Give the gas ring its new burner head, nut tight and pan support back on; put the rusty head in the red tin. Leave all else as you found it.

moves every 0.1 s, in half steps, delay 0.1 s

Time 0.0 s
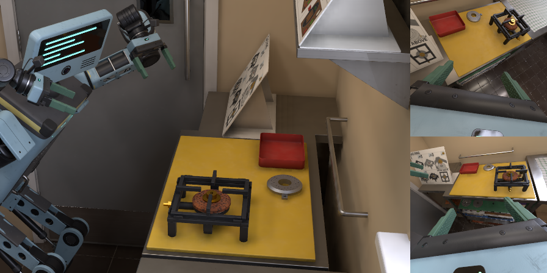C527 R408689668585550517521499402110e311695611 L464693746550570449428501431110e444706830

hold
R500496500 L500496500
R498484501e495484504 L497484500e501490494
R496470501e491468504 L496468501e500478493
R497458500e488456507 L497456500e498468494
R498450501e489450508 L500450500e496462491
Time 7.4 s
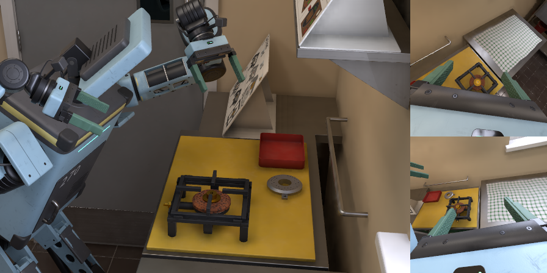C527 R446654570587550503504499400110e335657536 L513661637539570440415501447100e505679723

L493580493494526499460
L491594493494530499460
L489600493494534499470
L489600493494536499500
L489602493494534501500
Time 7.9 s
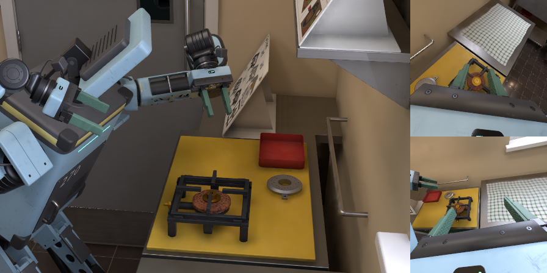C527 R446654570587550503504499400110e335657536 L511685635522566428404500471034e506702733

L488602495494534501500
L488600495494534499500
L488592495494532499500
L490582497496528500500
L492564497498520500500
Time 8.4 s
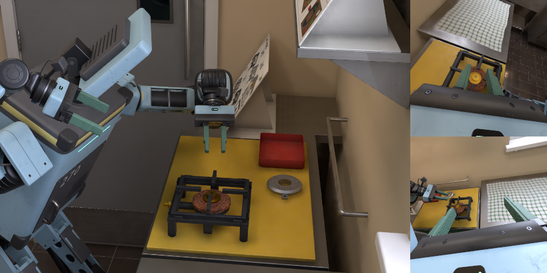C527 R446654570587550503504499400110e335657536 L508711633498562422400500502034e500721740

L494542497498514500500
L498520500
hold
L500502500
hold
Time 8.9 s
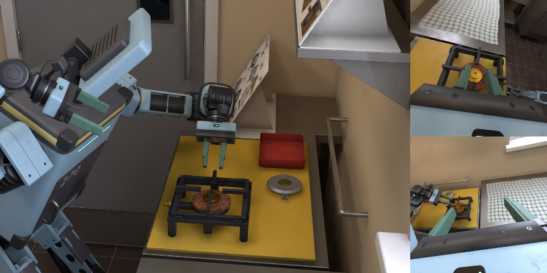C527 R446654570587550503504499400110e335657536 L508718633492561422401500510034e499724741

hold
hold
hold
L499514492
L498530482
L498542474
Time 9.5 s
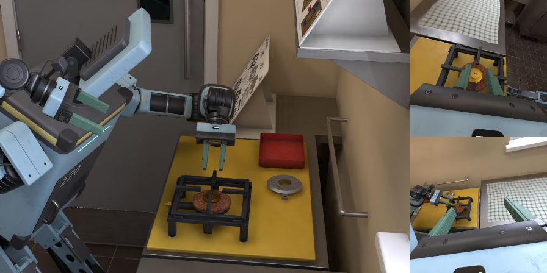C527 R446654570587550503504499400110e335657536 L507722631492562422401500510034e499726740

L498546474
L498546482
L499538490
L498534498
L498528500
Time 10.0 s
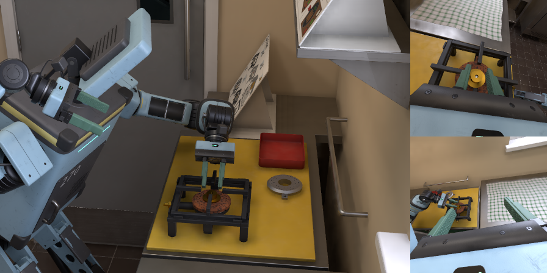C527 R446654570587550503504499400110e335657536 L507733627492562422401500510034e497732738

L500518500
L500506500500502500536
hold
L500498500500500500500
hold
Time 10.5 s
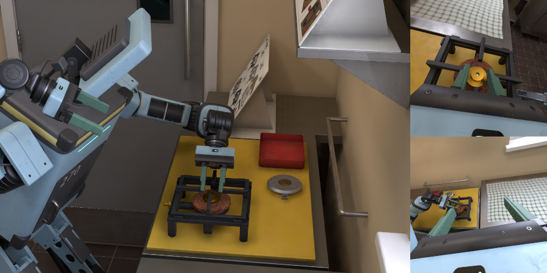C527 R446654570587550503504499400110e335657536 L507735627491562422401500511040e496733739

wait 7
L500480500
L500460502
L501440508
R498502500500500500460 L500438522498498500500e509464513
R500514500506496503460 L503456554498492500500
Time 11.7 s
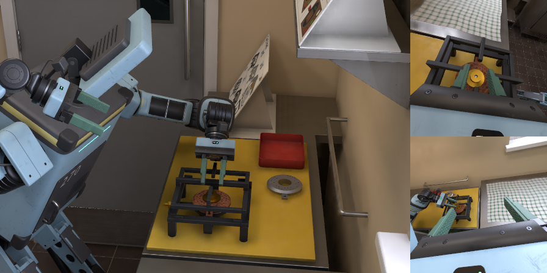C527 R446654570587550503504499400109e335657536 L507726629491562422401499510040e499728739

R502528500511494507460 L507478587498490500500
R504544498517490509460 L505492603498490500500
R506558495523486512460 L505494605498488500500
R507566493527484514473 L505494605500488500500
R507570493529484517500 L507494605500488498500
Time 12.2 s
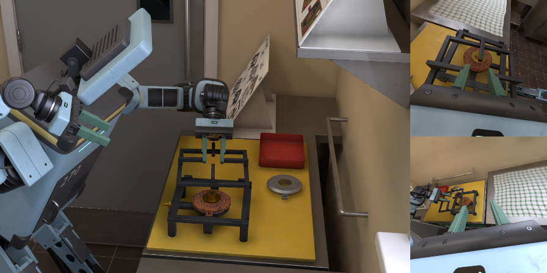C527 R448667569580556522514518403038e340668526 L508724655499562421400499500040e485721764

R506570495527484516500 L507496605500488498500
R504570494527482516500 L505498607500488500500
R505568492529484517500 L503496605500488500500
R505568490529484517500 L505496601500488500500e393360555
R505568490527484516500 L508502599500488498500e401382532
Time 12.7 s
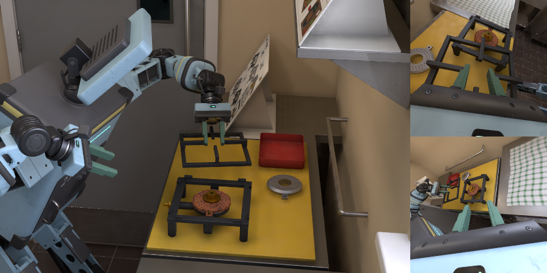C527 R449686568566557549524545414038e351692514 L509724682507562422400499491040e458693786

R505568492527484516500 L508514597500488498500e412418519
R504564494527484514500e550618496 L502540570502492500500
R504558494523486514500 L499560536502496500500
R504544494517490511500 L497558512
R500530496511494507500 L498542504
